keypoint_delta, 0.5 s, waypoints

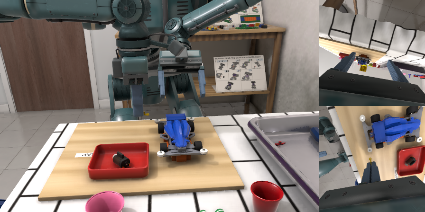R -53 222 535, 0 100 -1, 8 -1 -100, 2. L 52 227 654, 1 66 -75, 100 2 3, 92. Base. Camera 283, -1 37 93, 100 3 0

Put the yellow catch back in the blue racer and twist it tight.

R573499505489499493466497508 L500500500 B500500500
